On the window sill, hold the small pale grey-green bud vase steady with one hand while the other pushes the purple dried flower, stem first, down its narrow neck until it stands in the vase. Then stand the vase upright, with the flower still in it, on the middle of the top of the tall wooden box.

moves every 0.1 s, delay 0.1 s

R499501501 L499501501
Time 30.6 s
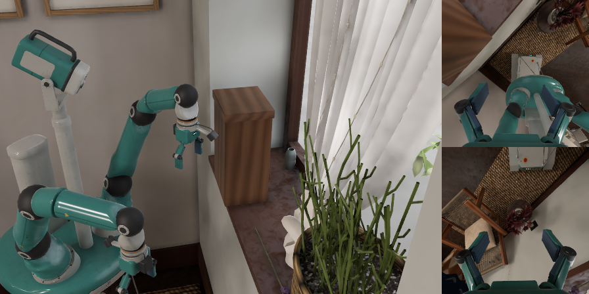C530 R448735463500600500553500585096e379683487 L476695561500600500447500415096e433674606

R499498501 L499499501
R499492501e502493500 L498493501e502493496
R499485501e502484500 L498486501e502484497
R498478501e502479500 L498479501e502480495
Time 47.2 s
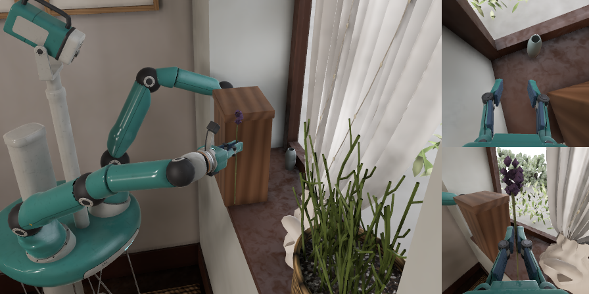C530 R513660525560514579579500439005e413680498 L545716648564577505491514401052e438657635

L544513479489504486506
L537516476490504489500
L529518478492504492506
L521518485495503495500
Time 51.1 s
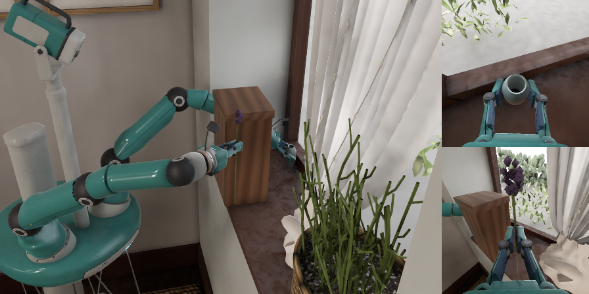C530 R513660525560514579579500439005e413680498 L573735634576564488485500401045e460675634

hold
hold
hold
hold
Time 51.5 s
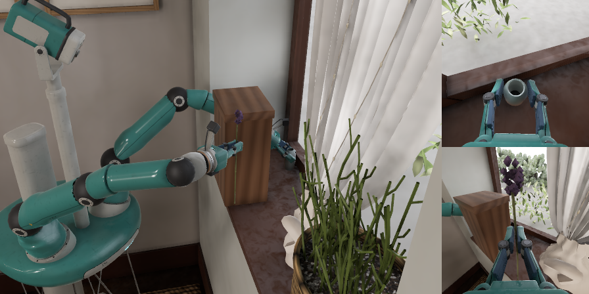C530 R514660525560514579579500439005e413680498 L573735634576564488485500401045e460675634

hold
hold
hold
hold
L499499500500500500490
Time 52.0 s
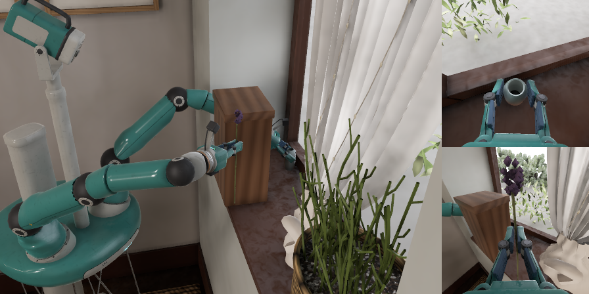C530 R514660525560514579579500439005e413680498 L573735634576564488485500401043e460675634

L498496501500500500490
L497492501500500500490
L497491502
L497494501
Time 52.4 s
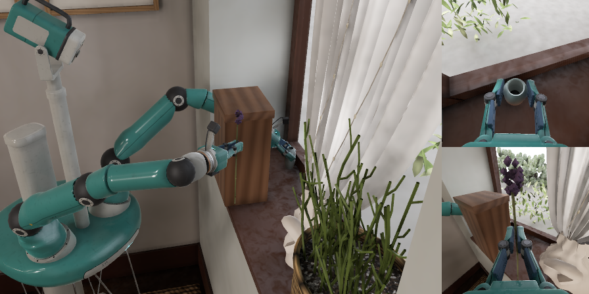C530 R514660525560514579579500439005e413680498 L573732634576564489485500401042e460674634

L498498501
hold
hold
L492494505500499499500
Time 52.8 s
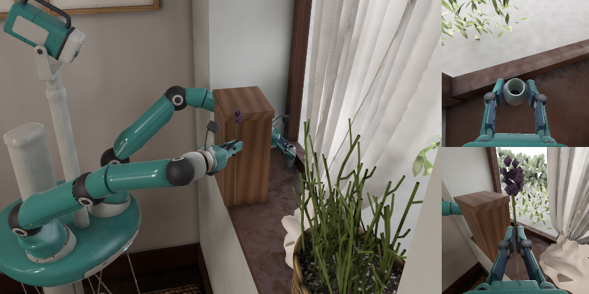C530 R514660525560514579579500439005e413680498 L573732635576564489485500401042e460673634

L484486509500498499500
L477479513500497500500
L472476515500496500500
L468473516500495500500
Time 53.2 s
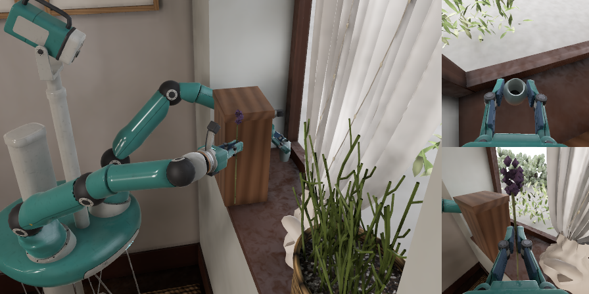C530 R513660525560514579579500439005e413680498 L564724639577564492490500401042e451666635

L464471515500494500500
L460471514500494501500
L456473512500494501500
L452475509500494500500
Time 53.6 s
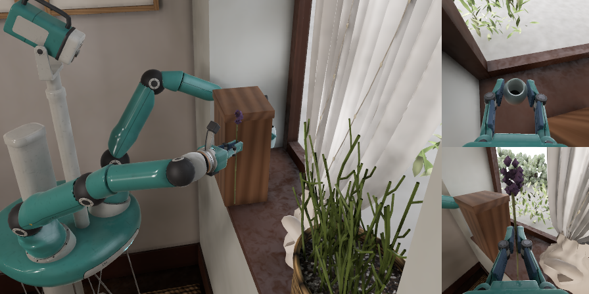C530 R514660525560514579579500439005e413680498 L548711644577564499499500400042e434655635

L449477505500494500500
L448481502500494501500
L448485498500494501500
L447490495500495500500
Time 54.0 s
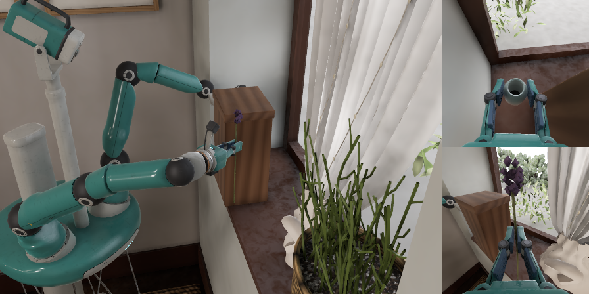C530 R513660526560514579579500439005e414680498 L526702645577564506508500400042e412648631

L446494493500496500500
L446497489499497501500
L446500486499497501500
L448504481500499501500
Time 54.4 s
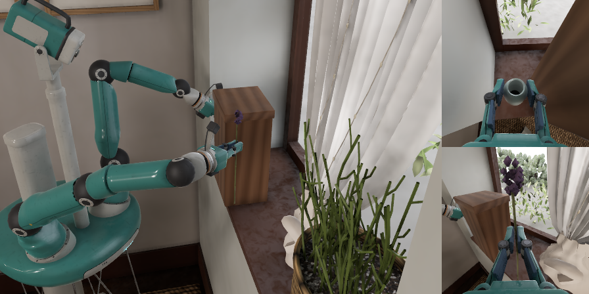C530 R513660525560514579579500439005e414680498 L503700640577563510513500401042e389647628

L453507476500502500500
L461509469500506500500
L469511463500509501500
L479513455500512501500
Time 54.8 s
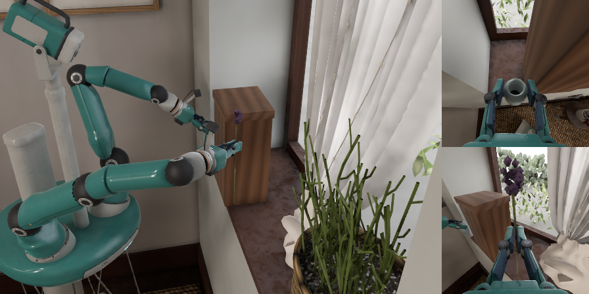C530 R513660525560514579579500439005e414681498 L486703627577563505506501400042e371653633

L487513449499515501500
L494512446499517501500
R497502501 L498512444500518500500
L502512443500517500500
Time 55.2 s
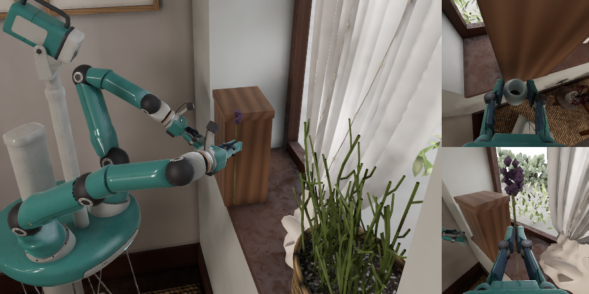C530 R513660525560514579579500439005e414680498 L483708605576564487483500401042e377657646

L504511443500516500500
L507510443500515500500
L509510444499514500500
L512511446499513500500
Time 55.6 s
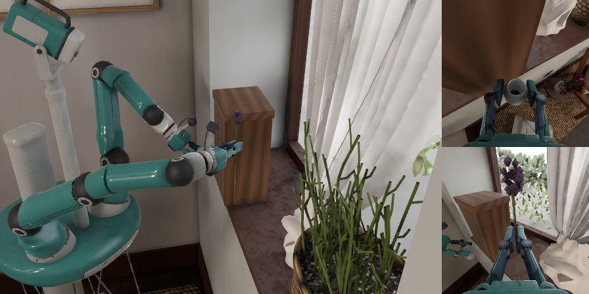C530 R513660525560514578579500439005e413680498 L487712581571564472463500407042e396653645

L515511447500512499500
L519512448500510499500
L522513451499508500500
L526514457499506500500
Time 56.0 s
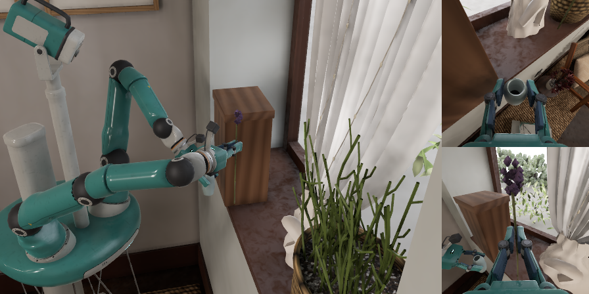C530 R513660525560514578579500439005e413680498 L495717560566564462450500413042e416649633

L530515464
L535517470500500499500
R497502503499500499500 L539518474500497499500
R503503507495502496500 L540519480500495499500
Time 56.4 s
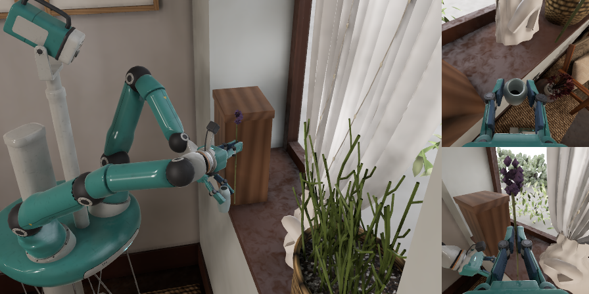C530 R514660525561514578579499439005e413680498 L510723547566564461449500414042e433651618

R511506514492504494500 L538520485499494499500
R518507525493505494500 L533520491499494500500
R522508533497506496500 L525519495500495500500
R518513534503504501500 L514516498500497499500
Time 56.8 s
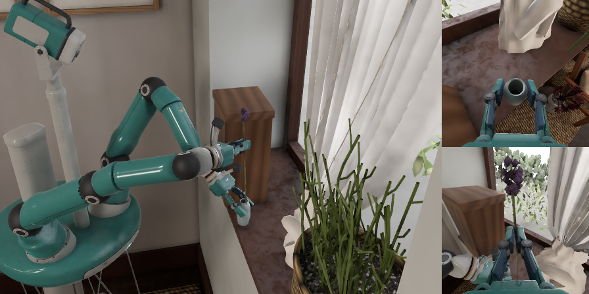C530 R522663534567516573575488434005e417682505 L525731542569565467456500410042e445656608

R510517528508502505500 L504512499
R502516516508500505500 L499509500
R496513507504500504500 L498507500
R495512502501500502500
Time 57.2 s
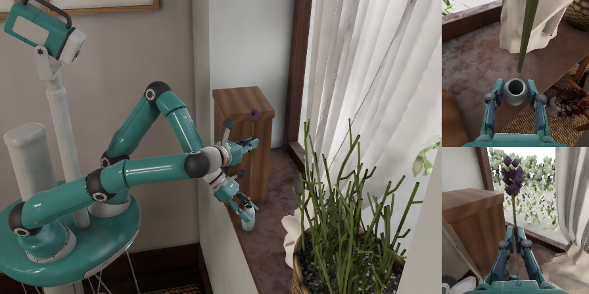C530 R526668542567514573574499433005e418682508 L526735542570564467457500410042e447658606

R496510501
hold
hold
R496502501
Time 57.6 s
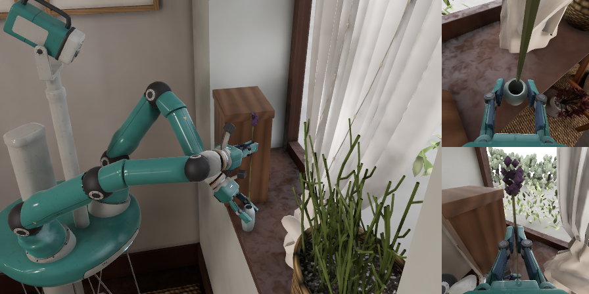C530 R526671542566514573574500433005e417681507 L526735542570564467457500410042e447658606

hold
hold
hold
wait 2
R496502501
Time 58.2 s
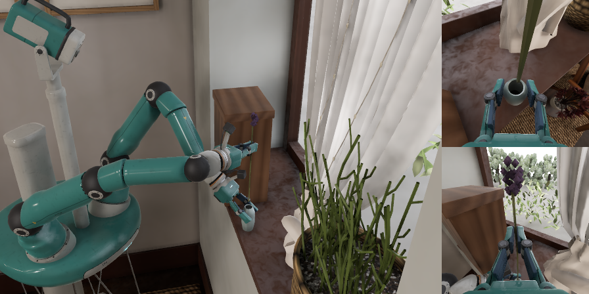C530 R526671542566514573574500433005e417681507 L526735542570564467457500410042e447658606

hold
hold
hold
R498509502
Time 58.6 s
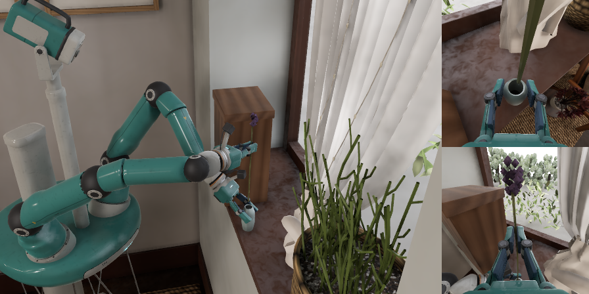C530 R525671542566514573574500433005e416680507 L526735542570564467457500410042e447658606

R499518502
R498521501
R497520501
R498523501
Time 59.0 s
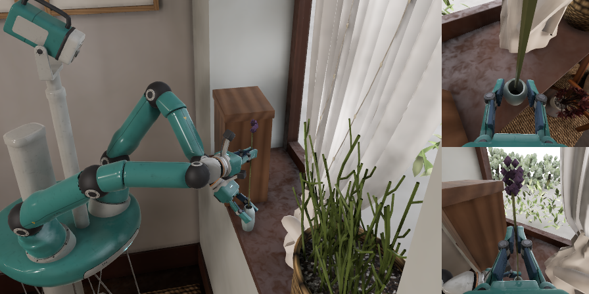C530 R526678543566514573574500433005e415678505 L526735542570564467457500410042e447658606

R498527501
R498530500
R498530500
R498527501
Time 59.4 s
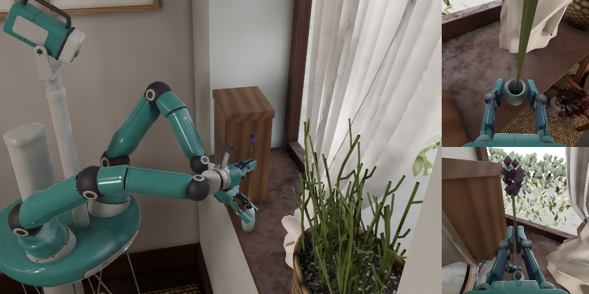C530 R526690542566514573574500433005e414679504 L526735542570564467457500410042e447658606

R498523501
R498517500
R498512500
R498508501
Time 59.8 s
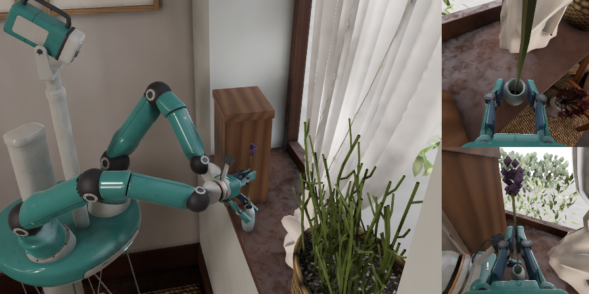C530 R525698542566514573574500433005e415680503 L526735542570564467457500410042e447658606

R498505501
hold
hold
R500505501500500501524
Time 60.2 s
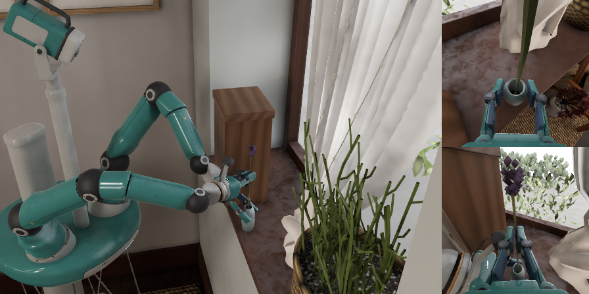C530 R525698542567514573574499433005e415680503 L526735542570564467457500410042e448658606

hold
R499504501
hold
hold
